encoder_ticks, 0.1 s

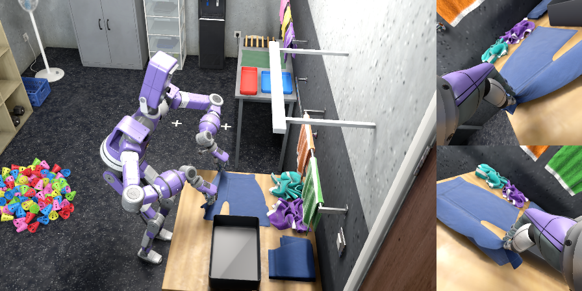R joints 88 65 -75 128 44 -65 56, 467 -182 899, 0 0 -100, 97 23 0, 0, tips 14 38 125, 22 51 126, 3 51 125, -12 47 122. L joints 93 43 -91 129 28 -88 92, 442 89 857, 0 0 -100, -100 -6 0, 0, tips 15 -35 125, 21 -50 126, 2 -49 125, -13 -47 122. Torso joints 420. Base. Camera 888 -1407 2391, -22 72 -66, 95 31 2
3052,2783,1190,3505,2546,1308,2682,0,14,38,125,22,51,126,3,51,125,-12,47,122,3101,2533,1007,3510,2361,1047,3092,0,15,-35,125,21,-50,126,2,-49,125,-13,-47,122,420,0,0,2048

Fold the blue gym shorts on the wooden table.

3090,2745,1205,3458,2593,1286,2650,0,20,76,104,18,28,114,5,41,120,-12,47,122,3126,2533,1013,3491,2391,1054,3086,0,20,-74,105,18,-28,114,5,-40,119,-13,-47,122,420,0,0,2048
